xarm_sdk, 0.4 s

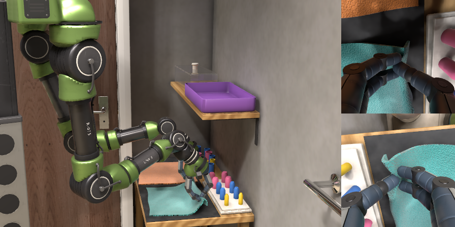R 532 -166 799, 12 -4 -99, -93 33 -13, 0, tips 0 -7 142, 12 7 144, -12 7 144. L 598 3 799, 12 -5 -99, 84 -53 13, 0, tips 0 2 140, 12 -4 144, -12 -3 144. Base. Camera -291 -1408 1480, 48 85 -24, 87 -49 0
right.set_servo_cartesian([531.6, -166.2, 798.6, -172.6, 0.1, -109.6])
right.set_gripper_position(0)
right.move_thumb(0.0, -7.0, 142.2)
right.move_index(11.5, 7.3, 144.5)
right.move_middle(-11.5, 7.2, 144.4)
left.set_servo_cartesian([598.2, 3.4, 798.9, 172.7, -1.4, 58.1])
left.set_gripper_position(0)
left.move_thumb(0.0, 1.5, 140.3)
left.move_index(11.5, -4.2, 143.7)
left.move_middle(-11.5, -3.2, 143.7)
base.move(0.0, 0.0, 0.0)

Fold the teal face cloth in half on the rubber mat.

right.set_servo_cartesian([512.0, -158.1, 826.9, -165.3, 0.2, -109.6])
right.set_gripper_position(1)
right.move_thumb(0.0, 9.6, 133.2)
right.move_index(11.5, -7.1, 138.0)
right.move_middle(-11.5, -6.3, 138.0)
left.set_servo_cartesian([579.8, 11.4, 827.8, 166.0, -2.9, 58.3])
left.move_thumb(0.0, -11.4, 133.0)
left.move_index(11.5, 7.0, 138.4)
left.move_middle(-11.5, 8.8, 137.7)
base.move(0.1, 0.0, 0.0)
